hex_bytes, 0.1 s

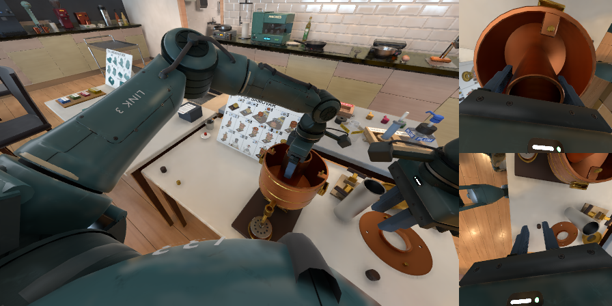R 298 293 124, -1 100 1, 30 -1 96, 28. L 214 383 331, 0 100 0, -62 0 -79, 90. Base. Head 22 45. Camera 603, 0 70 71, 100 0 0

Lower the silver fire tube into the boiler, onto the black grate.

7B28817ED80180081CBF77FB8017828008008002ED800800800800800
